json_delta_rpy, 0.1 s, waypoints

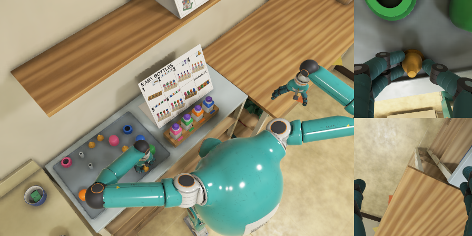R 151 -429 281, 0 0 -100, 75 66 0, 126, tips 0 -75 146, 12 74 147, -12 74 147. L 298 291 25, -1 1 -100, -5 -100 -1, 23, tips 0 21 146, 12 -19 147, -12 -19 147. Base. Camera -221 445 1453, 41 -27 -87, -52 -85 2

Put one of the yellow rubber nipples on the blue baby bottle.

{"right": {"position": {"x": 0.7, "y": 0.4, "z": -0.1}}, "left": {"position": {"x": 0.0, "y": -0.1, "z": -0.2}, "rotation": {"roll": -0.3, "pitch": 0.3, "yaw": 0.1}, "grip": 0.05, "thumb": {"thumb_x": 0.0, "thumb_y": -6.7, "thumb_z": -2.2}, "index": {"index_x": 0.0, "index_y": 2.9, "index_z": -0.9}, "middle": {"middle_x": 0.0, "middle_y": 4.3, "middle_z": -0.7}}, "base": {"forward": -0.7, "left": -0.5, "turn_left": 0.0}}
